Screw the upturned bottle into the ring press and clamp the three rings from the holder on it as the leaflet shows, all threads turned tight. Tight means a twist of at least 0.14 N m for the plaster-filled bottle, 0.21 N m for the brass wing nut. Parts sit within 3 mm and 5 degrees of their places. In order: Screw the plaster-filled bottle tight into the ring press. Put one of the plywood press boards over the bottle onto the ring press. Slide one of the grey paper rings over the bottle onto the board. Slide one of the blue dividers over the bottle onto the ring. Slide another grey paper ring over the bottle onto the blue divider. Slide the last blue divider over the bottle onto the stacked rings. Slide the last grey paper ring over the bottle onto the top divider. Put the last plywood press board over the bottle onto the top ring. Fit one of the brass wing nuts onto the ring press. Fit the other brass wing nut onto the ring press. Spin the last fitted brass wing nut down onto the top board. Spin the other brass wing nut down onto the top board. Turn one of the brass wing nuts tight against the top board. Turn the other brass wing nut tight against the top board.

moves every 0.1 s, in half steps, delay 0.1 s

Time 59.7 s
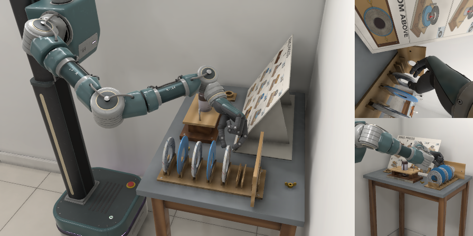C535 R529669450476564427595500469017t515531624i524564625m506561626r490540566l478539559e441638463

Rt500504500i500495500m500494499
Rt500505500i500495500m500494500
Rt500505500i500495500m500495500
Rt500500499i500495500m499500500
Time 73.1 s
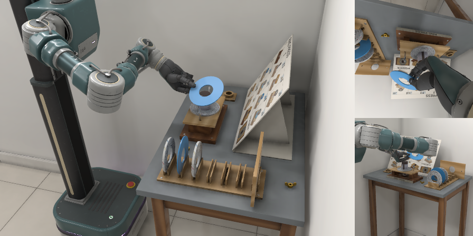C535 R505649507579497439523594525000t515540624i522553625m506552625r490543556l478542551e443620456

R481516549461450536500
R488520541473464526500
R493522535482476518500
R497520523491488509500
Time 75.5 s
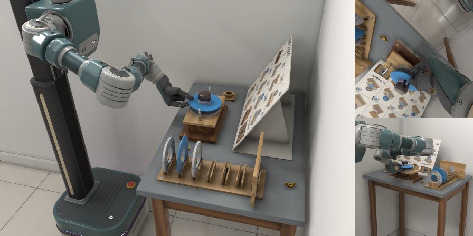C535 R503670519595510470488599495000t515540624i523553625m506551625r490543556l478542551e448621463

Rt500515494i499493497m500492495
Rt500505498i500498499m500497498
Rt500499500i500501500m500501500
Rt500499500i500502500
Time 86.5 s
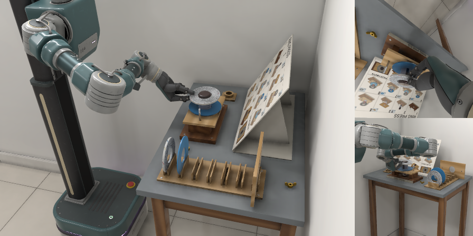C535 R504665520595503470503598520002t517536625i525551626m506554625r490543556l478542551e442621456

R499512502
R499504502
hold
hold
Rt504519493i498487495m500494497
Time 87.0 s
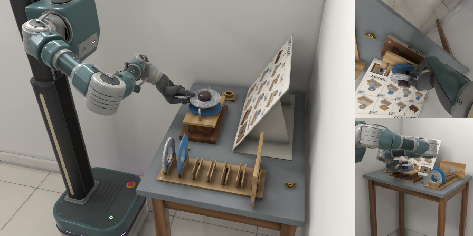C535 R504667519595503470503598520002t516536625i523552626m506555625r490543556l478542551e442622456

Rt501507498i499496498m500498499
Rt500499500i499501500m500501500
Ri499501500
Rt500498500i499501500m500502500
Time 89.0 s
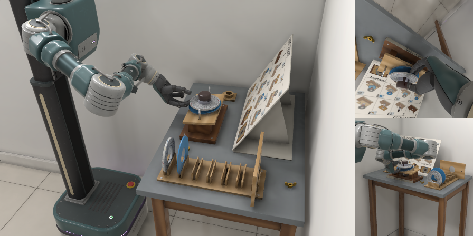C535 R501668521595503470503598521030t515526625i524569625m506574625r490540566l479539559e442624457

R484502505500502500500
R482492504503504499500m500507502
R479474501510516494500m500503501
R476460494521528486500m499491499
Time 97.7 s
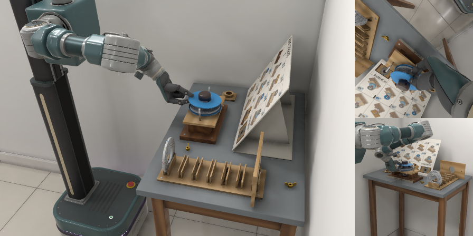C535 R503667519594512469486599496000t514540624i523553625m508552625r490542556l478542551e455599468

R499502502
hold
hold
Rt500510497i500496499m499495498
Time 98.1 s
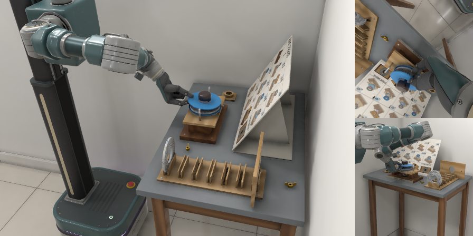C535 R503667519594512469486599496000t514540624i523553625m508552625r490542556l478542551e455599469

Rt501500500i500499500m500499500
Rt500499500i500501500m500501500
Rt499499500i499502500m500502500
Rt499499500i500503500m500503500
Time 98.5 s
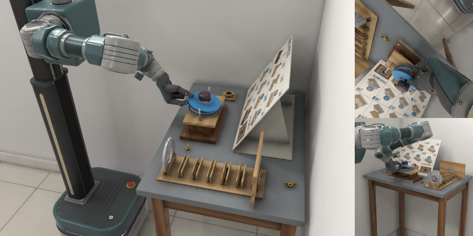C535 R503667519594512469486599496001t515537625i523554625m508552625r490542556l478542551e455599468

Rt499498499i500503500m500504500
Rt500492499i500509500m501513500r500500503l501498502
Rt500487499i500514500m501517499r500499504l500499503
Rt500489500i501511500m500521500r501497504l501498506
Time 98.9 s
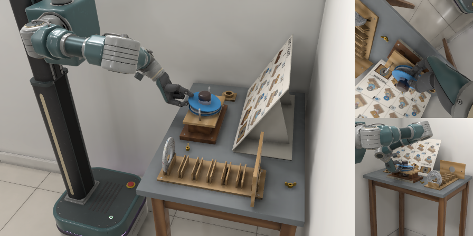C535 R503667519594512469486599496010t515533624i523560625m507555623r490542557l478541552e455599468

R499502502i501508500m500523502r500499505l500499503
Ri501507501m498520503
Ri501507501m497517503r500500504l501499503
R500506500i501507501m497515504r500500502l501499503
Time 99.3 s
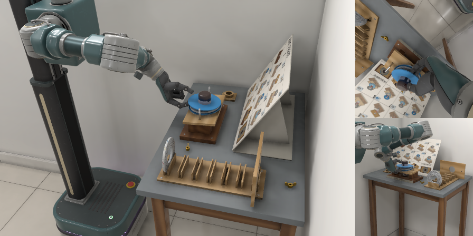C535 R502666519594512469486599496027t515524624i523566624m507567621r490541563l478540556e455599468

R496510503i501508502m498515505r500500502
R493512505r500500502l500500502
R487514507i501508502m499516506
R486516506i502509501m499517506
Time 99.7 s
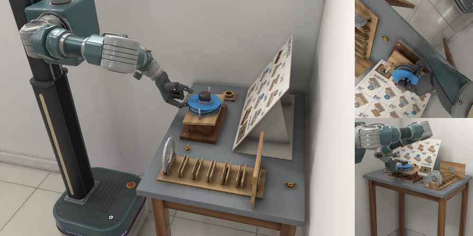C535 R502666519594511469487599496028t515524624i523567625m505568622r490540566l479539559e455599468

R483516507i502510501m499519506
R487512504m499515505
R486510506i500502500m500515504
R488502505i499497500m502500501
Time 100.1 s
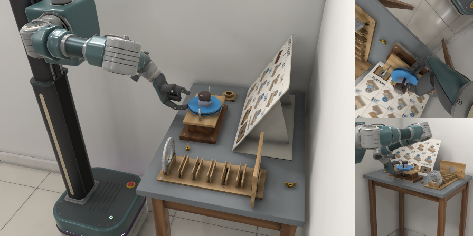C535 R499669520594512469486599496041t515524624i525576626m504583628r490540566l479539560e456601469

R483492507501500498500i499494499m502487497
R480480503505508494500m502486497
R480468499514518487500m501490497
R480460492524532479500
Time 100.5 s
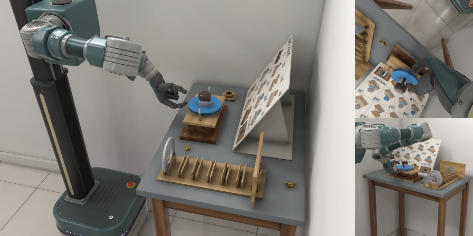C535 R496667521594511466489599499032t515524624i524570625m506573626r490540566l479539560e456601469

R483452485534546470500
R488450476542556463500
R491450470545562460500
R490458463546562459500
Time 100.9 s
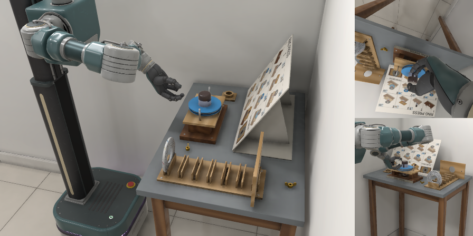C535 R492657515580504440513596523031t515524624i524570625m507570625r490540566l479539560e454605466

R491464457546564459500
R490474450546564459500
R488482444546564459500e470526466
R487488439547562457500e468502466
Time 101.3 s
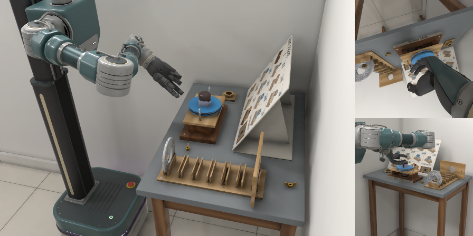C535 R489651505548510413552577537031t515524624i524570625m507570625r490540566l479539560e450611461

R487488439547562457500e470472462
R486488436546564459500e468460461
R487486434546564459500e460466456
R488490433546562459500e452468455
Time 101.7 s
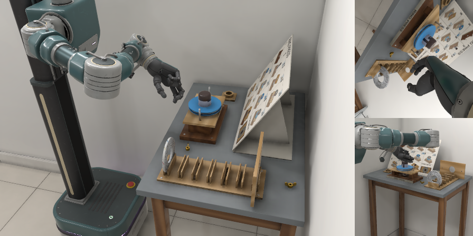C535 R485649492513530406585545526031t515524624i524570625m507570625r490540566l479539560e443608454

R492494433545560460500
R500508435542558463500
R510522438541554465500
R519534442534546468500e463468472
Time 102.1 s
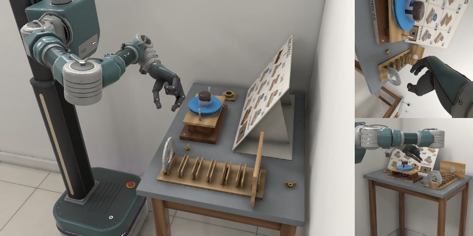C535 R483651478488558419599516496031t515524624i524570625m507570625r490540566l479539560e433607445

R525540448530540473500
R524534458522532480500
R517532473516520486500
R508516484509510491500
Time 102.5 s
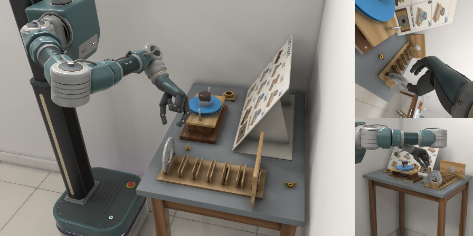C535 R487659469480574436596502472031t515524624i524570625m507570625r490540566l479539560e426605441

hold
hold
R500498504
hold
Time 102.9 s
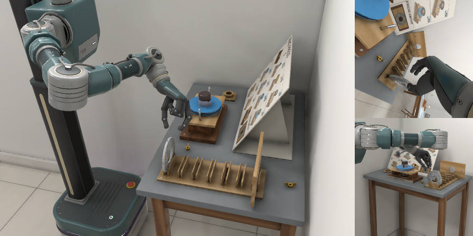C535 R488660467480577439595500470031t515524624i524570625m507570625r490540566l479539560e424606440

R499500502t500501500i500498500m500498500
R497506496t500503500i500496500m500495500
R494514490
R491526482t500504500i500496500m500495500
R488534476t500504500i500496500m500495500
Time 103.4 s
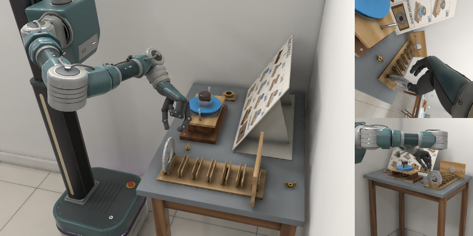C535 R488662466481577439595500470026t515526624i524567625m507566625r490540566l479539560e424607440

R490532477i500496500m500495500
R493522483498502499500t500504500i500496500m500495500
R497510494t500504500i500496500m500495500
Rt500504500i500496500m500495500
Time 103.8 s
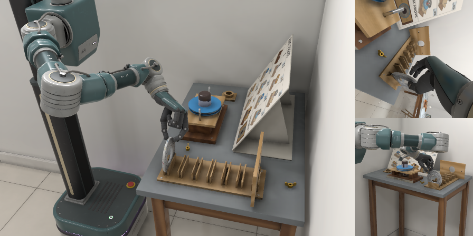C535 R486668461480577439595500469016t515530624i524562625m506561625r490540566l479539560e420609438

Rt500504500i500496500m500495500
R499498502t500504500i500496500m500495500
Rt500504500i500496500m500495500
Rt500499500i500495500m500499500
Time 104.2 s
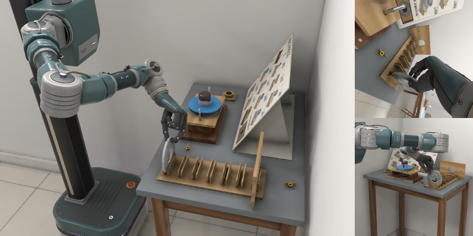C535 R486668461480576439595500469007t515534624i524558625m507555626r490540566l479539560e420610438

Rt500499500i500495500
Ri499495500
Rt501511497i499498499m499495498r500500499l500500499
R499498502t502519494i498496497m499491496r500500497l501500497
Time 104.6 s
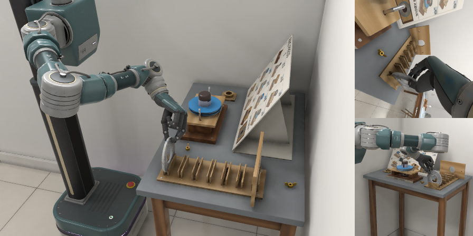C535 R486668461480576438595500469006t515533625i524553626m507554626r490540566l479539560e420610438

R498486504t503525491i498493496m499489495e497488496
R499468506499498502500t502522492i498491496r500500497e499478497
R499440515493492505500m499488494r500500497l501501497e506468501
R500422527486482511500t502520492e513462505
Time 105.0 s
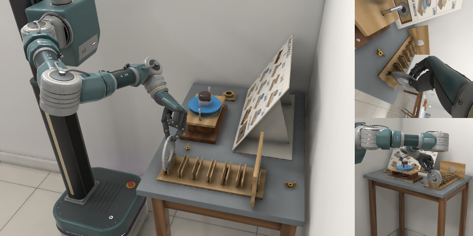C535 R486666461480576438595500470002t515537624i524554625m507553626r490540563l479539557e420608438

R499414549474468520500r500500497e532456517
R502420566465454529500r500500497l500500498e550450530
R507442582457444536500e566452543
R509466586451440538500r500501497l500500498e572458553
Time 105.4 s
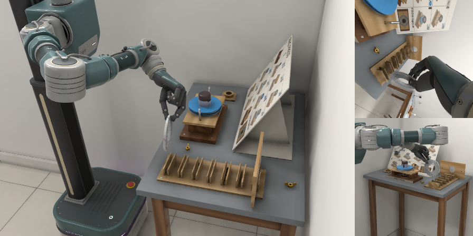C535 R486650469486563424599509489002t515537624i524554625m507553626r490540560l479540554e426599441

R513490588449436541500
R514502586447434540500
R514508582449434541500r499501498l500501499
R511508578449434541500
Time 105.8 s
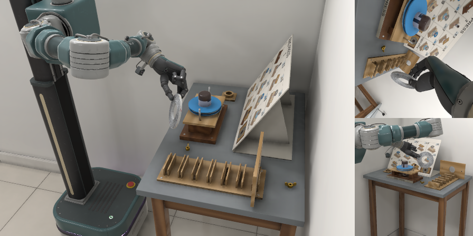C535 R490645485510532406589538523002t515537624i524554625m507553626r490541558l479540552e440592452

R511506571447434540500e539460552
R509510565447432542500r500502499l500501499e531458550
R511514557448434543500e522458545
R513518554449434541500e515462540
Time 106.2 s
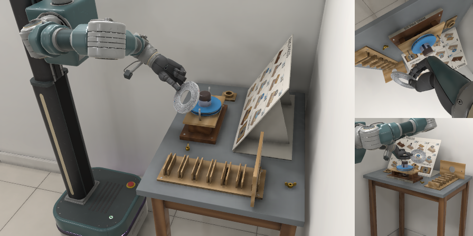C535 R495645499548507412558572537002t515537624i524554625m507553626r490542556l478541551e449585463

R515520549449434541500
R519520546449434541500
R521518542453440539500
R520516540457446534500
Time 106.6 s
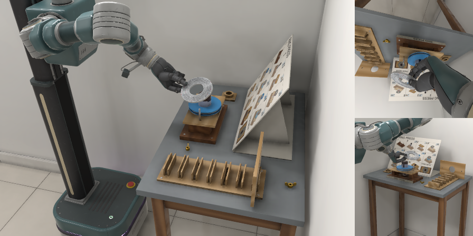C535 R499649510581500441518595525002t515537624i524554625m507553626r490543556l478542551e452577471

R516520533468458526500e505490516
R515522528480472517500e509518505
R508522520489486508500e511536492
R502516513e509534496
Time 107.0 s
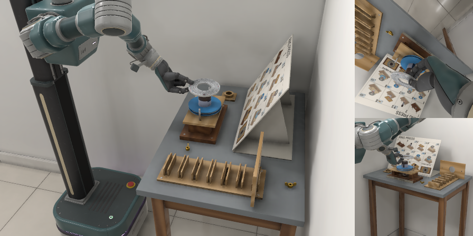C535 R504653518594506467495600504002t515537624i524554625m507553626r490543556l478542551e453574475

R498508508e505522496
hold
hold
hold
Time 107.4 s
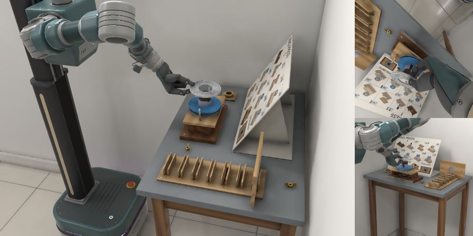C535 R504656520595506469494600502002t515537624i524554625m507553626r490543556l478542551e455579474

R496506503498500504500t501520493m498487493
R495514506496500507500e509516500
R495522506e510532494
R495528504e509540491
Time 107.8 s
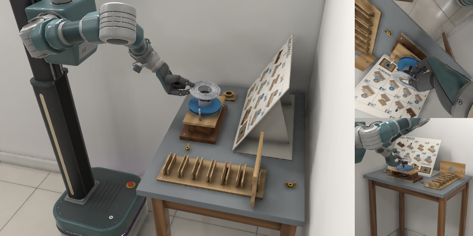C535 R504657520595509469491600501002t515536625i524554625m503551625r490543556l478542551e455580474

R497530501e505536494
R499524502
R501516503
R504510502
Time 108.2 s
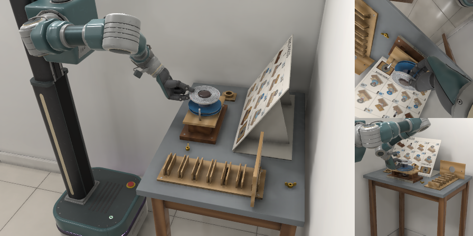C535 R504663520595509469491600500002t515536625i524554625m502551625r490543556l478542551e457587473

Rt500521491
hold
R501500503
hold
